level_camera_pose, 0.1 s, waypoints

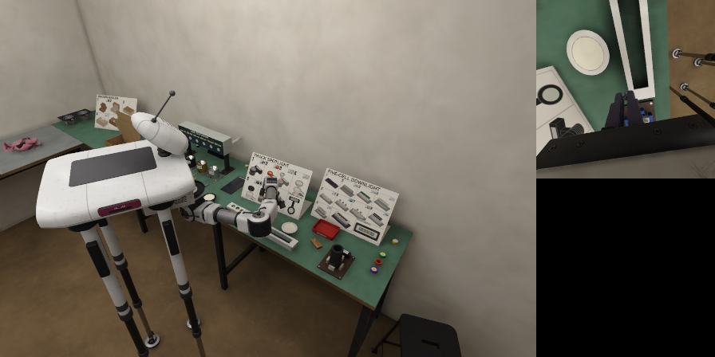R 20 1145 1274, 0 100 0, -60 0 -80, 8. Base. Camera 1247, 0 57 82, 100 0 0
R505786568500600500440500420008 B500500500

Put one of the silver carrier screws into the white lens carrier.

R485785580500600500439500421000
